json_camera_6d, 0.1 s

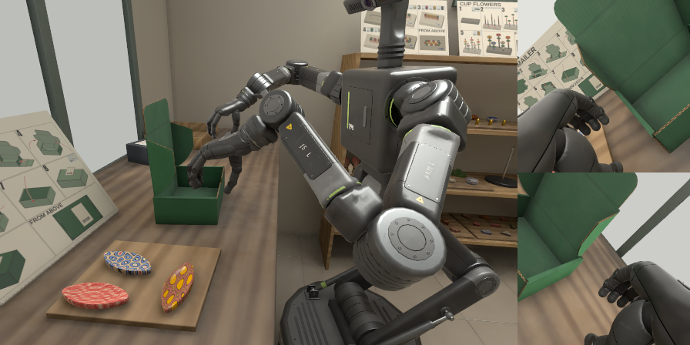R -126 -129 996, -23 94 25, -87 -8 -48, 50, tips 14 15 125, 21 79 125, 4 80 125, -12 80 122, -27 82 109. L -100 26 634, -24 90 37, 96 28 -4, 50, tips 14 -14 124, 21 -79 126, 4 -79 125, -13 -80 122, -28 -82 110. Base. Camera 1167, 4 -93 -35
{"right": {"position": [-0.126, -0.129, 0.996], "rotation": [0.433, 0.330, -0.839, -0.872, -0.079, -0.482], "gripper": 0.050, "thumb": [0.014, 0.015, 0.125], "index": [0.021, 0.079, 0.125], "middle": [0.004, 0.080, 0.125], "ring": [-0.012, 0.080, 0.122], "little": [-0.027, 0.082, 0.109]}, "left": {"position": [-0.100, 0.026, 0.634], "rotation": [0.144, -0.347, 0.927, 0.959, 0.280, -0.044], "gripper": 0.050, "thumb": [0.014, -0.014, 0.124], "index": [0.021, -0.079, 0.126], "middle": [0.004, -0.079, 0.125], "ring": [-0.013, -0.080, 0.122], "little": [-0.028, -0.082, 0.110]}, "base": [0.000, 0.000, 0.000]}

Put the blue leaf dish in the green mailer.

{"right": {"position": [-0.127, -0.129, 0.996], "rotation": [0.434, 0.330, -0.838, -0.872, -0.079, -0.482], "gripper": 0.050, "thumb": [0.015, 0.015, 0.125], "index": [0.021, 0.079, 0.125], "middle": [0.004, 0.080, 0.126], "ring": [-0.012, 0.080, 0.122], "little": [-0.027, 0.082, 0.109]}, "left": {"position": [-0.106, 0.030, 0.628], "rotation": [0.083, -0.355, 0.931, 0.968, 0.251, 0.009], "gripper": 0.053, "thumb": [0.015, -0.012, 0.124], "index": [0.021, -0.081, 0.126], "middle": [0.004, -0.081, 0.125], "ring": [-0.013, -0.082, 0.122], "little": [-0.028, -0.084, 0.110]}, "base": [0.000, 0.000, 0.000]}
